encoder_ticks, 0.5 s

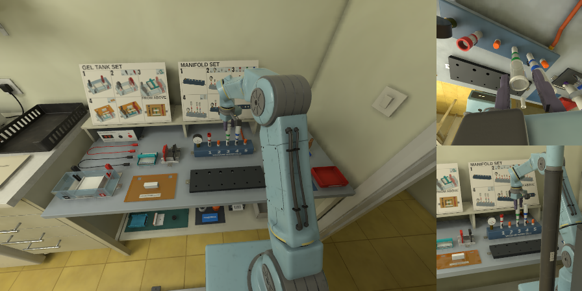R joints -6 34 6 82 -26 76 -44, 615 96 175, -1 0 -100, 58 -81 0, 36. Torso joints 445. Base. Head -4 44. Camera 22 179 636, 72 -5 -70, -7 -100 0
1981,2431,2121,2985,1757,2916,1548,36,445,0,0,2048,2000,2550

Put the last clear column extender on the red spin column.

1990,2372,2114,3016,1757,2949,1552,41,445,0,0,2048,2000,2550
